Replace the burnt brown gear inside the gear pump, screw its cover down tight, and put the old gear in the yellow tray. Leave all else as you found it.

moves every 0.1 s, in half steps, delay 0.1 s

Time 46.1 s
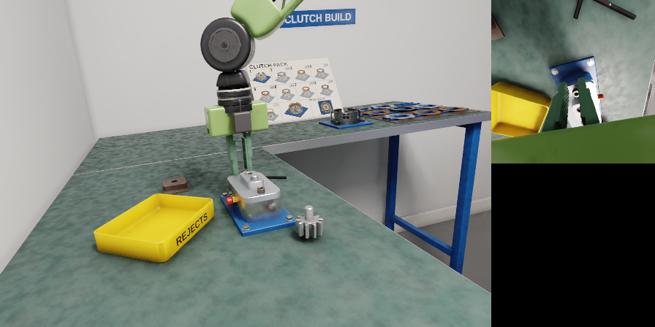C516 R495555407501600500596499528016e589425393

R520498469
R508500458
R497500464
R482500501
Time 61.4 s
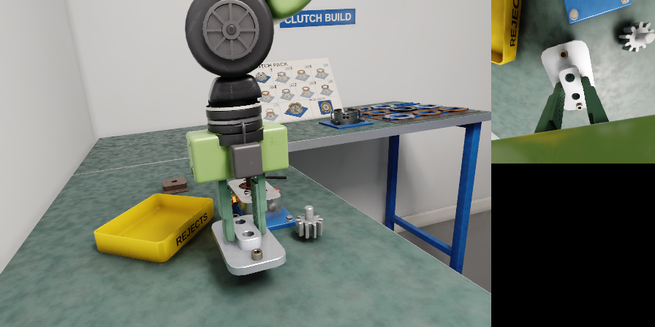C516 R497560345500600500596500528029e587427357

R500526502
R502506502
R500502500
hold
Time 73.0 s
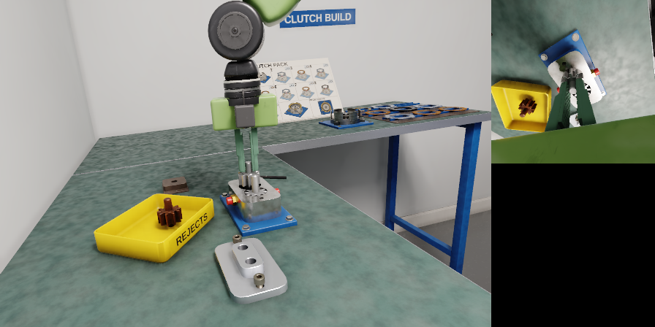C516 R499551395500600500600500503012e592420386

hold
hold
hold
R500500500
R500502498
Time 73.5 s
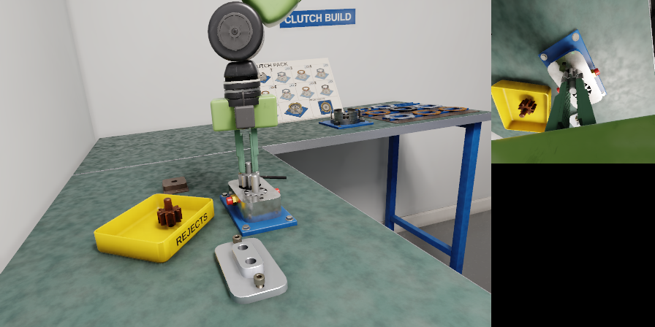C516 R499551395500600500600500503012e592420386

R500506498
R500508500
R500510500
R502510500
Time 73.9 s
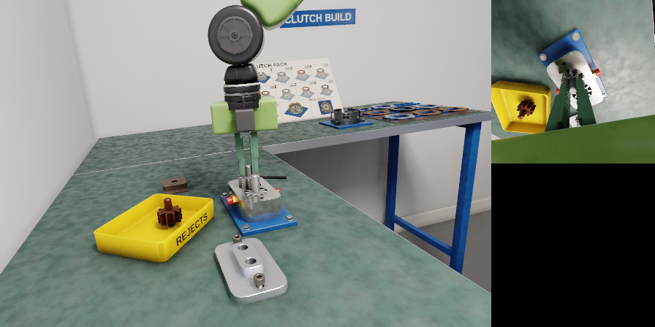C516 R499553395500600500600500503012e592421386

R500510500
R500508500
R500508500
R500510500
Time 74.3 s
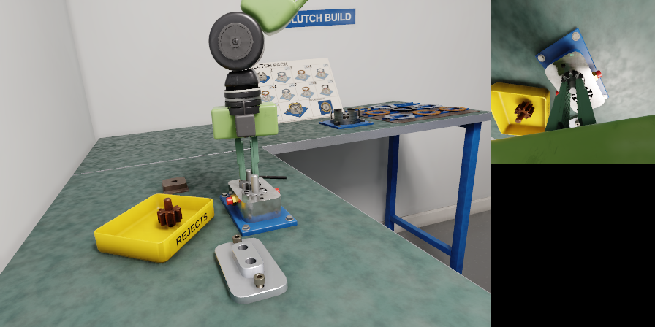C516 R499555394500600500600500503012e591422386

R500510500
R500510500
R500506500
hold
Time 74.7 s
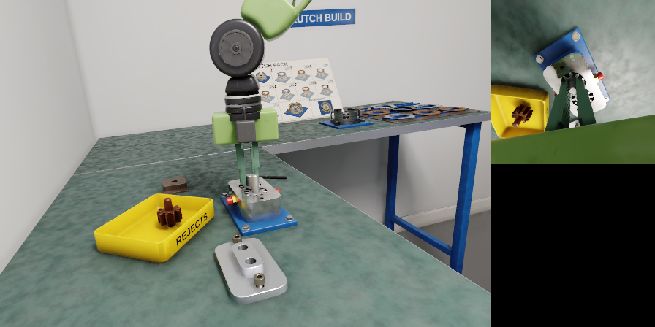C516 R499557394500600500600500503012e590423386

hold
R500500500500498500530
hold
hold
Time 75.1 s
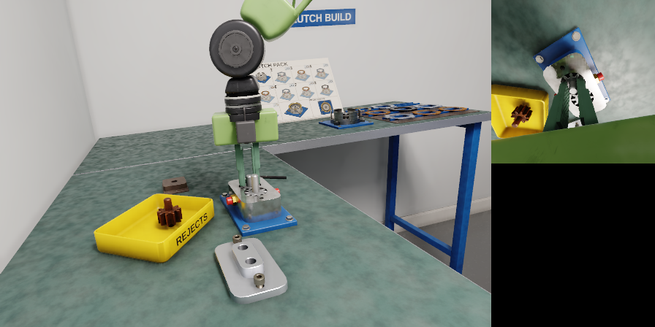C516 R499557394500600500600500504026e590423386

hold
hold
R500504500
R500488500
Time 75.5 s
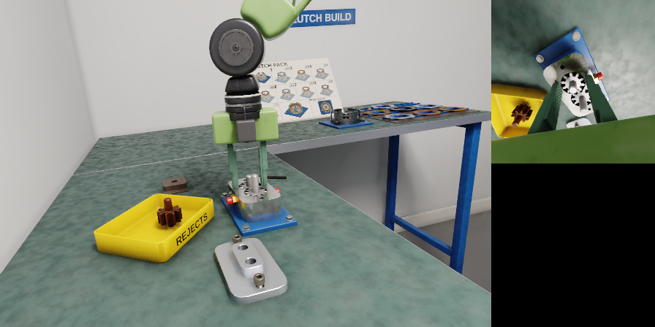C516 R499557394500600500600500504041e590423386

R500462500
R501448496
R500456486500498500500
R497474454500494500500
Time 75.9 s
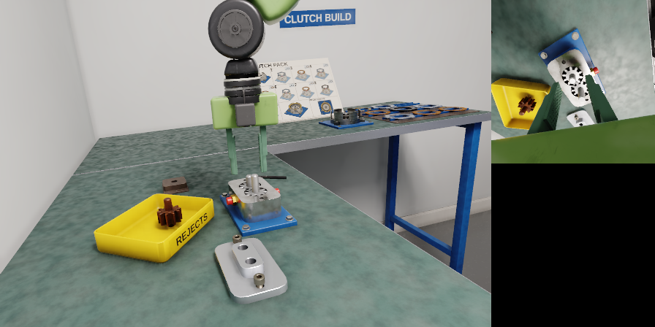C516 R499549393500600500600500504042e593419385

R495484412500488500500
R496490379500482500500
R494498365500480500500
R496500365500480500500
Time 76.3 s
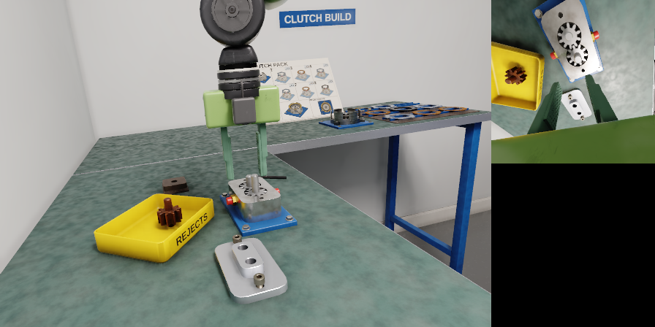C516 R498546370500600500599500516042e594418372

R494506367500482498500
R496516389498484498500
R497528426498490500500
R499532464500494500500
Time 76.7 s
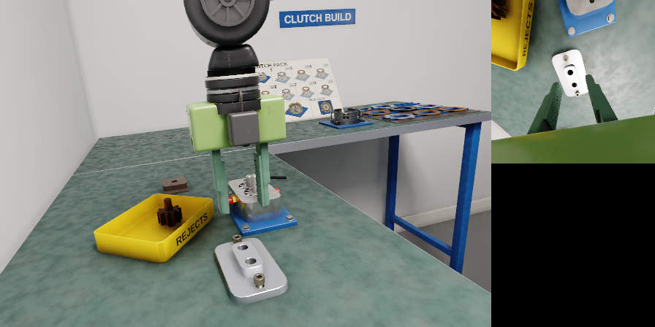C516 R497549347500600500596500527042e592421359

R500530484
R499522496
hold
hold
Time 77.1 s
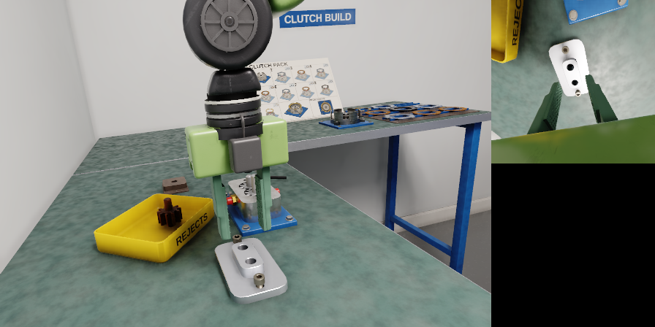C516 R497554345501600500596499528042e590424357

hold
R498530500498500502500
R498558500
R498560500500498500500
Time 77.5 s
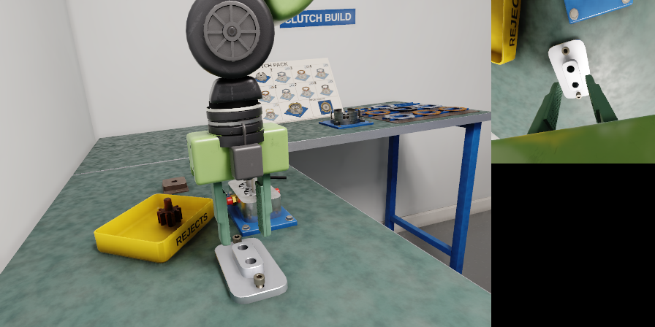C516 R497560345500600500596500528042e588426357

R500536500
R500516500500500500500
hold
hold
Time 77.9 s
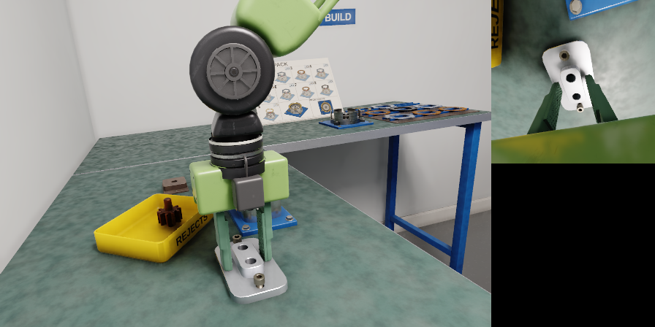C516 R497565345500600500596500529042e586429357

hold
R500500500500500500460
R500500500500500500460
R500500500500500500460
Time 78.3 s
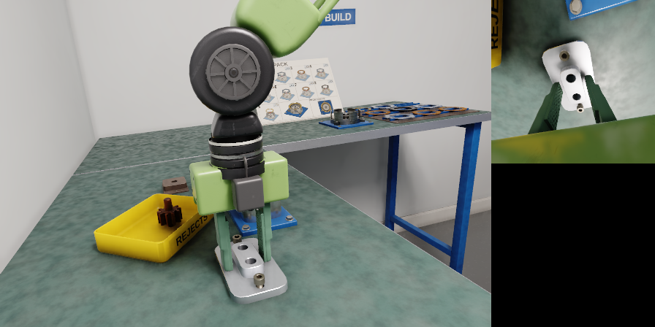C516 R497565345500600500596500529030e585429357

hold
hold
hold
R500482500
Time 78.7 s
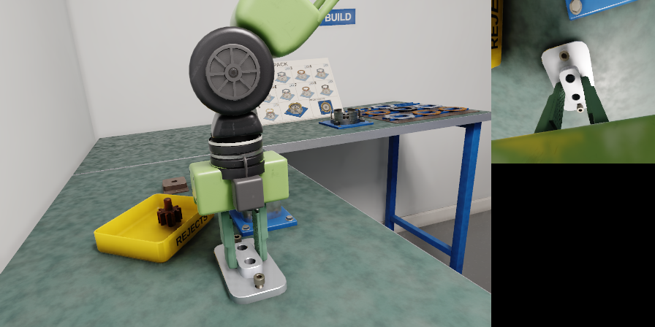C516 R497565345500600500596500529029e585429357

R500450500
R500416502
R501394506
R502408514
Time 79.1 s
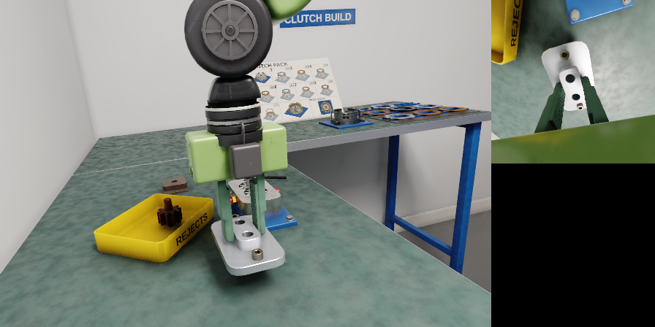C516 R497550345500600500596500529029e592422358

R502444524
R503480550
R507494590
R510496622
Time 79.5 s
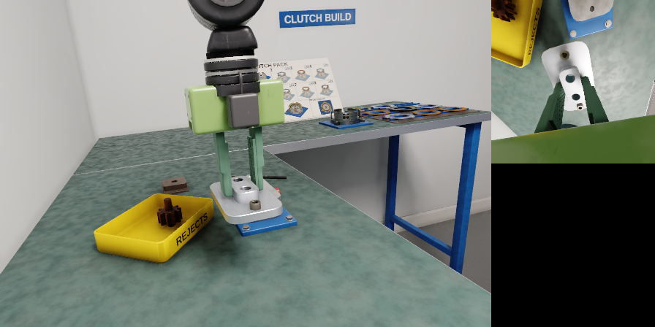C516 R498542357500600500596500529029e595417365

R510500636500502500500
R510500632
R510500620
R507506586
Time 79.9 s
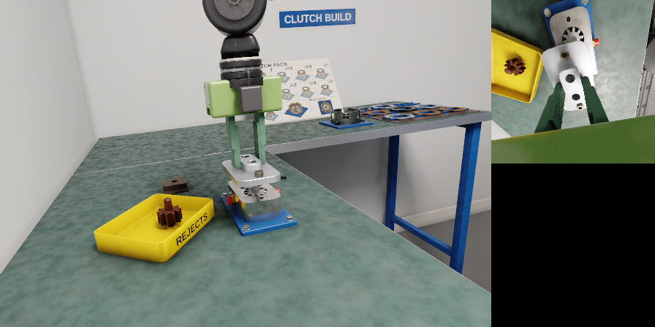C516 R500543385500600499596500528029e596416381

R502514542
R500514512
R500508500
hold
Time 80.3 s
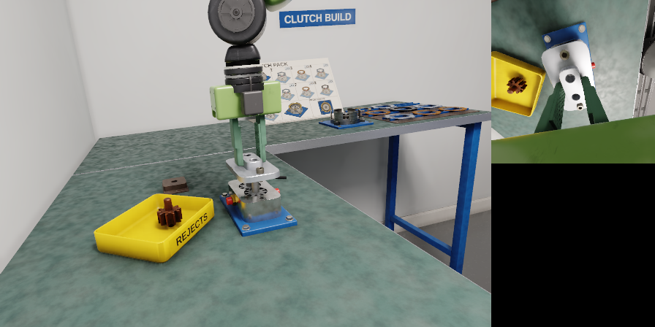C516 R500546390500600500596500528029e595417384

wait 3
R500500502
R500504502
R500508502
R500508500
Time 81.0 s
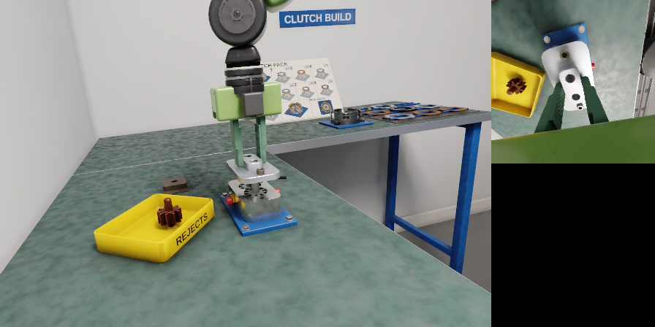C516 R500546390500600500596500528029e595417384

R500508500
R500508500
R500510500
R500508500
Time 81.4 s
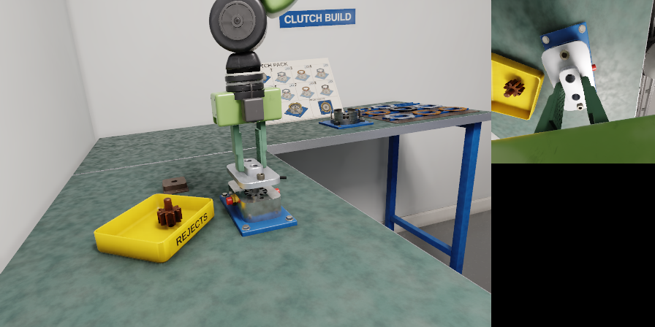C516 R500549390500600500596500528029e594418384

R500508500
R500508500
R500510500
R500508500
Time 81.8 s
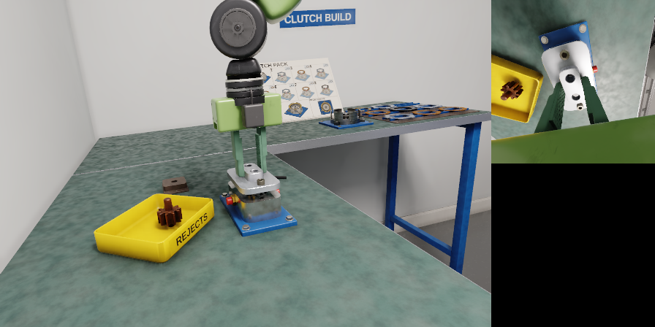C516 R500551390500600500596500528029e593419384

R500508500
R500508500
R500510500
R500508500
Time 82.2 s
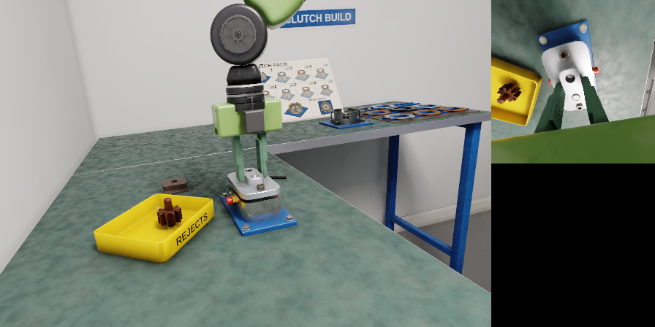C516 R500553390500600500596500528029e592420384

hold
hold
R500502500500500500512
hold
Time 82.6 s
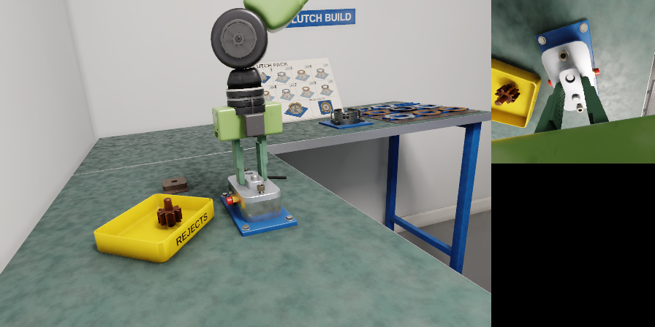C516 R500554390500600500596500528029e592421384

hold
hold
R502498498
R507498479
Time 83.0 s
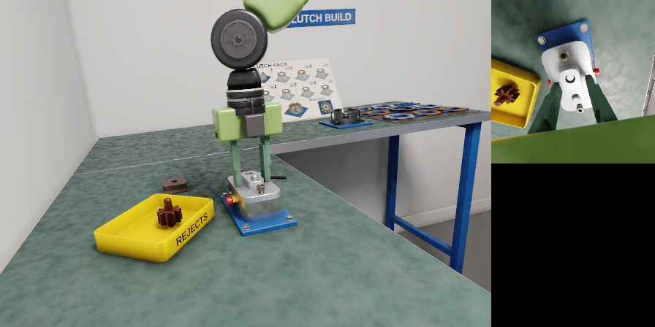C516 R500554390500600500596500528042e592421384

R514498455
R517500441
R518500443
R512498458
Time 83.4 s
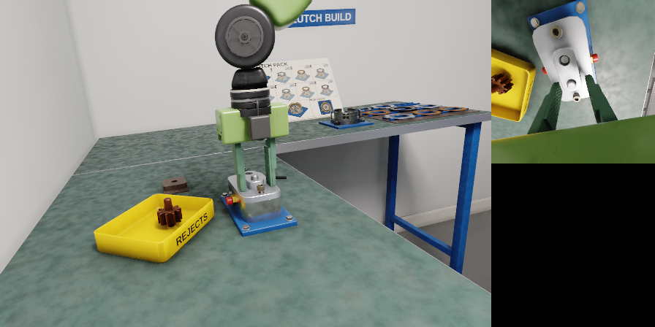C516 R503554381500600500596500528042e593418378

R506498475
R503500491
hold
hold
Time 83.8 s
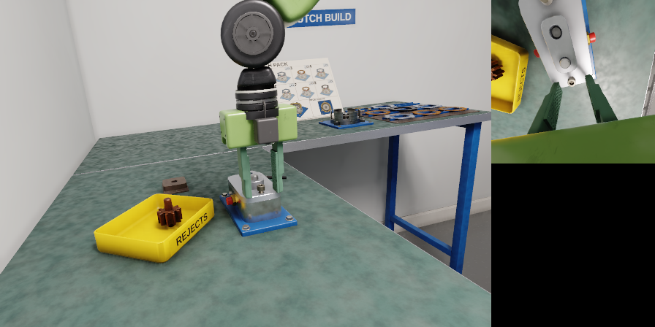C516 R504554376500600500596500528042e594418376

R500500500500500500474
hold
hold
hold
hold
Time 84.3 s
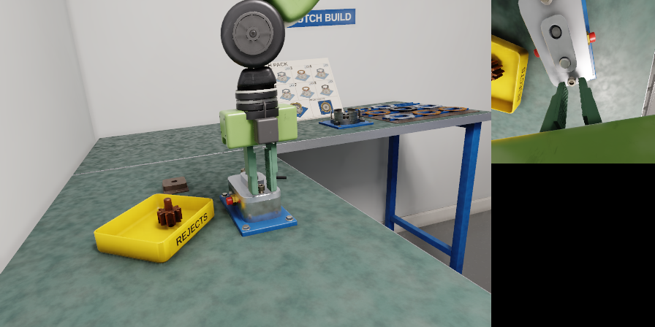C516 R504554376500600500596500528016e594418376

hold
R504502499
R510506500
R507508509
R504506524
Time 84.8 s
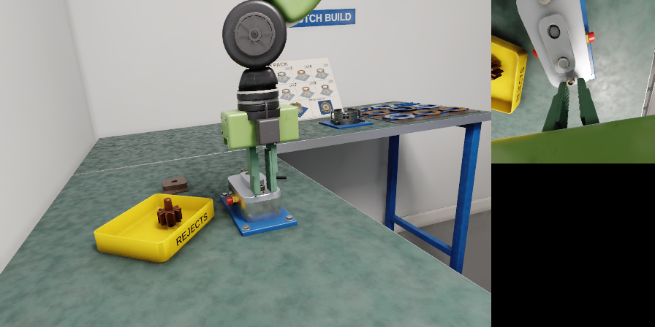C516 R505554376499600500596501528017e594417376

R494506527
R484504515
R486504490
R500500462
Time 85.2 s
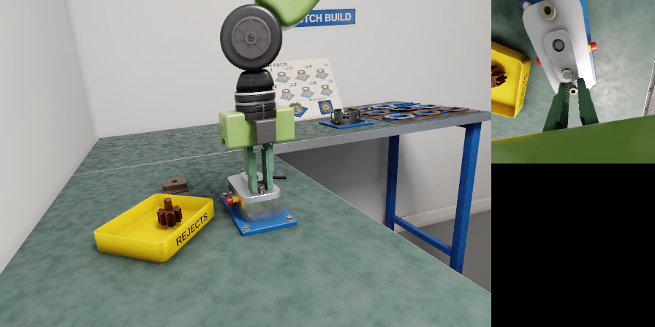C516 R503555380500600500596500528017e593419377

R510500460
R519500479
R516498510
R502498538
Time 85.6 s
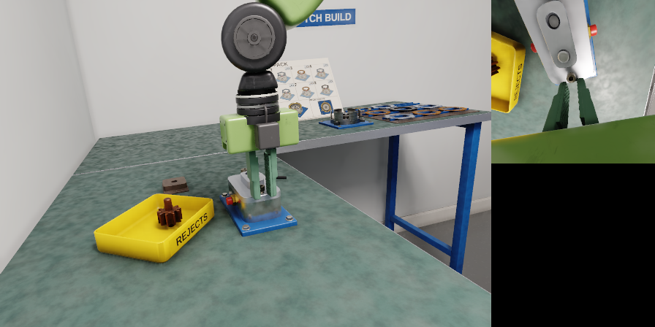C516 R506555374500600500596500528016e594417375

R484500539
R476500528
R485500494
R498502462
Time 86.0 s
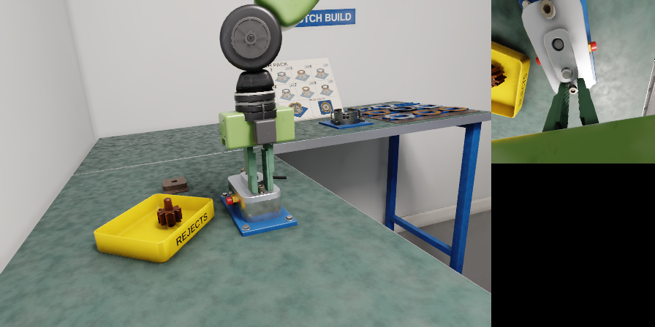C516 R503555380500600500596500528017e593419378

R510500460
R519500479
R516500510
R502498538
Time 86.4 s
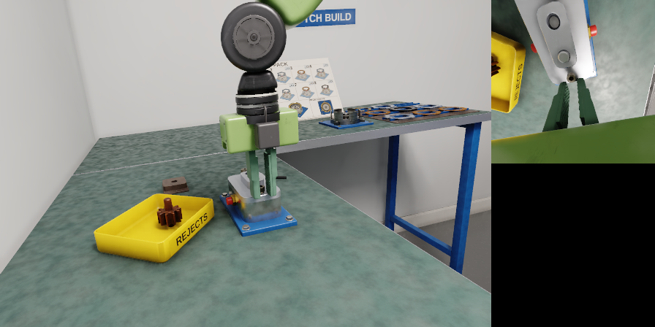C516 R506555374500600500596500528016e594417375

R484502539
R476502528
R485500494
R500500462
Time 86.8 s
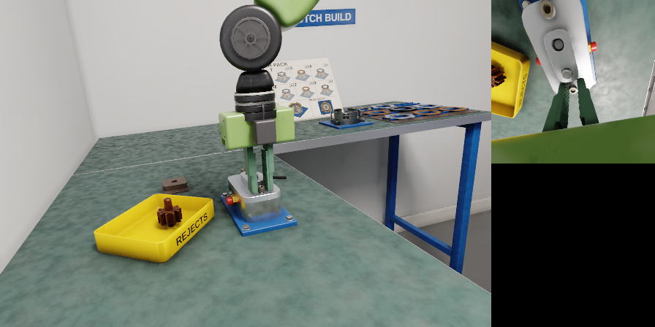C516 R503555380500600500596500528017e593419378

R512500460
R519500477
R516498510
R502498538
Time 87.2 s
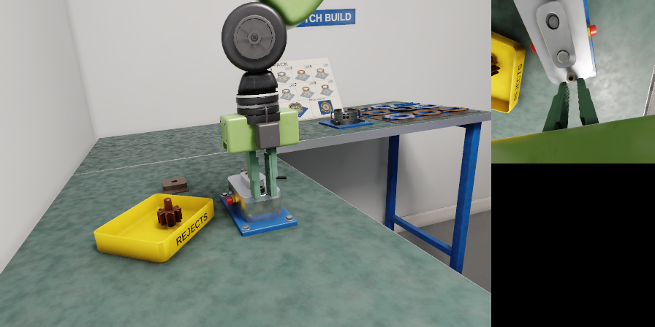C516 R506555374500600500596500528016e594417375

R484502539
R476502528
R485500494
R498500462
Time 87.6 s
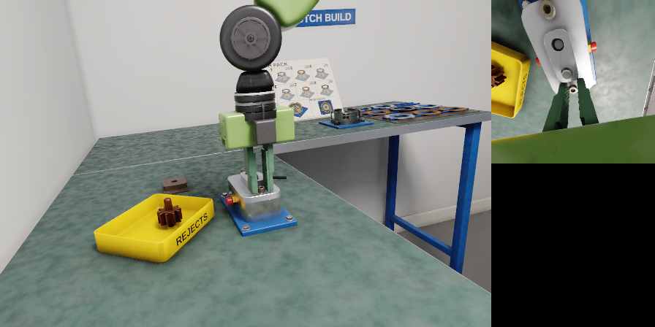C516 R503555380500600500596500528017e593419378

R510500460
R519500479
R515500508
R501498536
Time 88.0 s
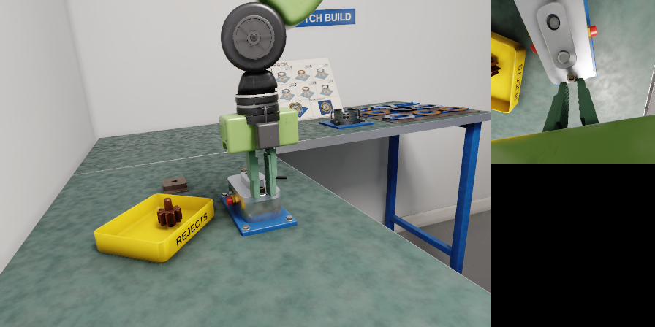C516 R506555374500600500596500528016e594417375

R484502539
R476502528
R485500492
R500500462
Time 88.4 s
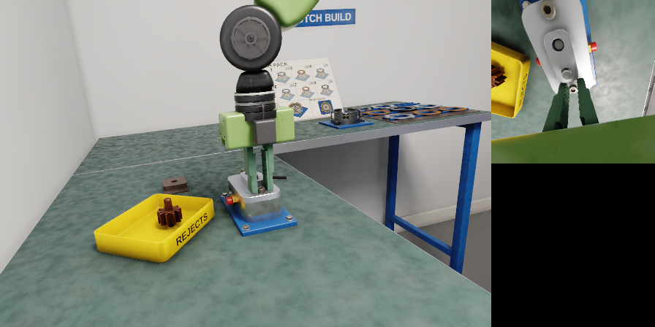C516 R503555380500600500596500528017e593419378

R510500460
R519500479
R516500510
R502498538
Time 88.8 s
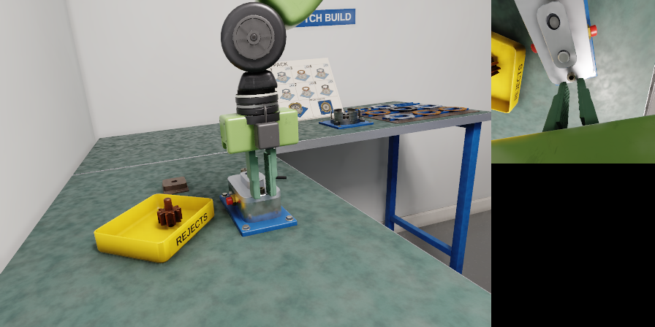C516 R506555374500600500596500528016e594417375

R484502539
R476502528
R483500494
R500500462
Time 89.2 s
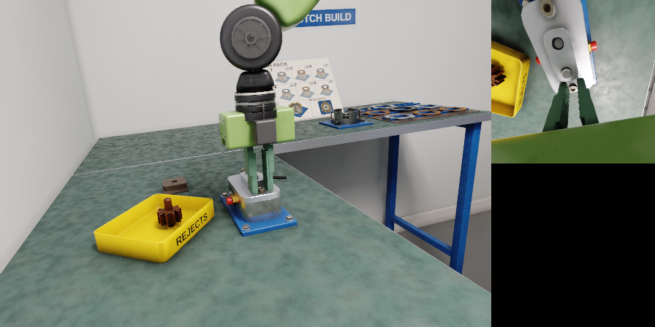C516 R503555380500600499596500528017e593419378

R512500460
R519500477
R517502504
R503500532
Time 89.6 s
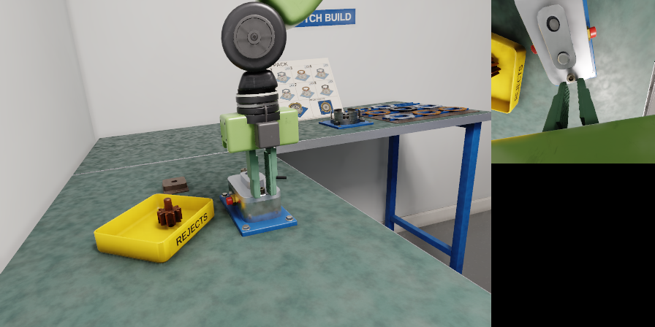C516 R506555374500600500596500528016e594417375

R489498534
R482494529
R479492523
hold
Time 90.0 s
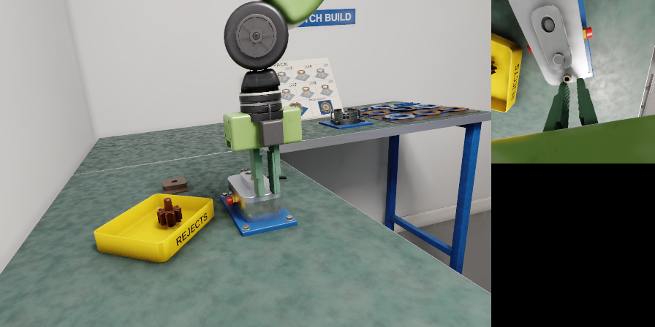C516 R506555375502600498596499530014e594418376

hold
hold
hold
hold
